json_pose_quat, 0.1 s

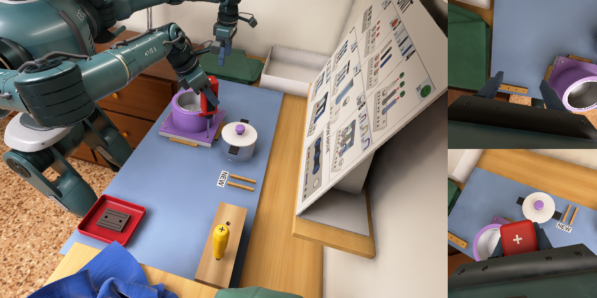R 477 81 203, 43 32 -84, 60 -80 1, 42. L 435 365 182, -1 0 -100, 0 -100 0, 76. Base. Camera 662 -544 654, -15 68 -71, 96 28 7
{"right": {"position": [0.477, 0.081, 0.203], "rotation": [0.085, -0.911, -0.301, -0.267], "gripper": 0.042}, "left": {"position": [0.435, 0.365, 0.182], "rotation": [0.001, -1.000, 0.001, 0.004], "gripper": 0.076}, "base": [0.000, 0.000, 0.000]}

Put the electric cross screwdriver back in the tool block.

{"right": {"position": [0.477, 0.081, 0.205], "rotation": [0.089, -0.910, -0.309, -0.262], "gripper": 0.032}, "left": {"position": [0.436, 0.365, 0.182]}}
